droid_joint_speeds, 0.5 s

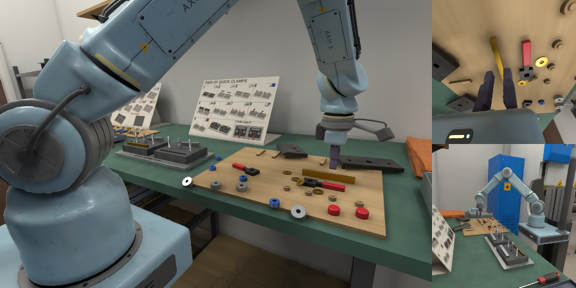R joints 48 44 23 99 -37 49 -116, 514 -282 57, 0 0 -100, -100 -1 0, 17. Torso joints 538. Base. Camera -61 -343 267, 79 55 -28, 56 -83 -6

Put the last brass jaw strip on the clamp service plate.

[0.00, 0.01, 0.00, 0.00, 0.00, -0.01, 0.01, 0.76, 0.000, 0.000, 0.000, 0.000]
